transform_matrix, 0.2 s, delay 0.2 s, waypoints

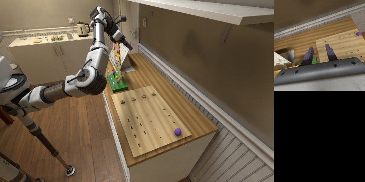R 804 158 1225, 68 -4 -74, -7 -100 -1, 41. Base. Camera 561 -578 1498, 29 73 -62, 93 -37 1
matrix: 0.734 -0.073 0.675 0.804 -0.060 -0.997 -0.042 0.158 0.676 -0.010 -0.736 1.225; gripper: 0.041
base: 0.000 0.000 0.000

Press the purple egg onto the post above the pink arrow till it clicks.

matrix: 0.755 -0.099 0.648 0.830 -0.081 -0.995 -0.058 0.062 0.650 -0.009 -0.760 1.195; gripper: 0.045
